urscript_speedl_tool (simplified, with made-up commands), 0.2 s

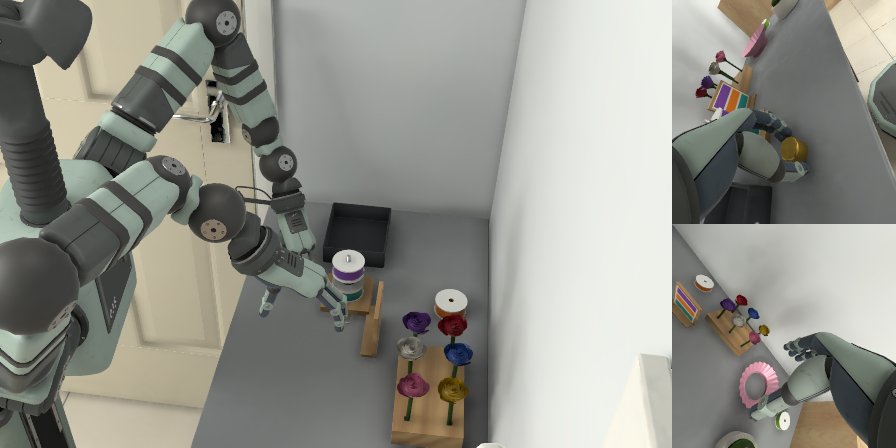R -38 807 770, 0 100 0, 100 0 -4, 81, tips 13 -10 103, 18 89 104, 3 90 105, -11 90 102. L -70 1093 1159, -1 100 1, -43 -1 90, 42, tips 13 -11 105, 20 -66 105, 6 -67 105, -8 -34 51. Base. Camera 1112, 1 65 76, 100 -1 0

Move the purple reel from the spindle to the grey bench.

right: speedl(in_tool([0.000, 0.000, 0.000, 0.00, 0.00, 0.00]), a=5)
right: rq_move(0)
right: set_thumb([0.000, 0.000, 0.000])
right: set_index([0.000, 0.000, 0.000])
right: set_middle([0.000, 0.000, 0.000])
right: set_ring([0.000, 0.000, 0.000])
left: speedl(in_tool([0.000, 0.000, 0.000, 0.00, 0.00, 0.00]), a=5)
left: rq_move(121)
left: set_thumb([0.000, 0.000, 0.000])
left: set_index([0.000, 0.000, 0.000])
left: set_middle([0.000, 0.005, 0.000])
left: set_ring([0.000, 0.000, 0.005])
set_base([0.000, 0.000, 0.00])
